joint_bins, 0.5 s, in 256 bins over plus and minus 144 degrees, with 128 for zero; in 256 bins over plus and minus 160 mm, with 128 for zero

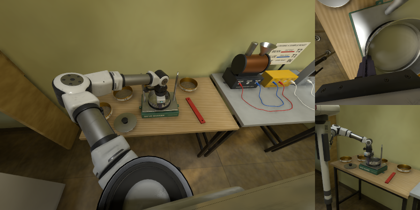R joints -36 102 106 108 83 71 29, 705 -129 101, 1 -1 -100, 99 -14 1, 2. Torso joints 688. Base. Camera 246 -16 675, 63 -13 -77, -20 -98 0

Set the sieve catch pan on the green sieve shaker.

129 127 129 127 129 128 128 71 128 128 128 128
